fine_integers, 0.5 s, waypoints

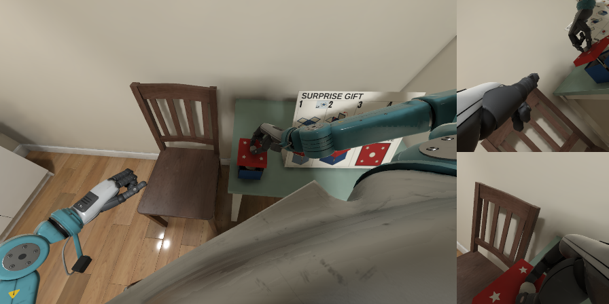R 360 -267 147, 18 43 -88, 94 -33 3, 7, tips 15 31 124, 16 61 125, 7 44 63. L 393 127 155, 28 -42 -86, -50 71 -50, 0, tips 64 -96 80, 22 -62 93, 5 -63 98. Base. Camera 111 -33 626, 48 -26 -84, -48 -88 0
36018,-26732,14742,-22991,-16425,-5968,655,1525,3074,12417,1580,6065,12497,656,4392,6297,39344,12697,15491,-8691,27618,-7470,0,6444,-9557,7984,2238,-6205,9255,493,-6321,9764,0,0,0

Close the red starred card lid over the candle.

35404,-26202,14483,-22583,-16747,-5818,0,1630,4290,12093,1686,4977,12198,648,4394,6287,39348,12694,15486,-8693,27619,-7465,0,6470,-9535,7997,2237,-6249,9221,493,-6320,9821,-11,-16,-5
